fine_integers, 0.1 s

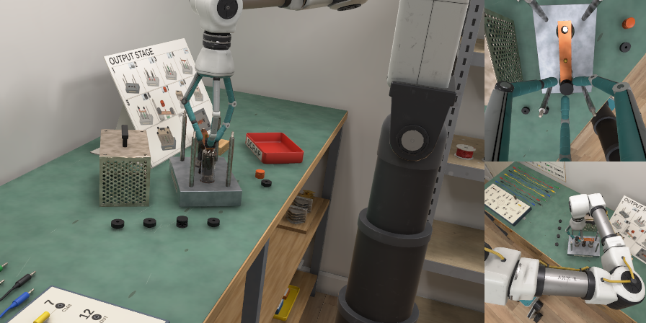R 431 -231 146, 0 0 -100, -100 0 0, 30, tips 0 -21 200, 18 10 200, -19 11 199. Base. Camera 8 906 560, 27 -89 -36, -94 -32 9
43058,-23127,14565,22238,-22178,72,3015,0,-2147,19957,1841,1025,19982,-1910,1068,19928,0,0,0

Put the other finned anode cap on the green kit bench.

43012,-23138,14080,22382,-22032,49,2349,0,-1661,19858,1365,764,19783,-1431,801,19830,-2,-12,-1
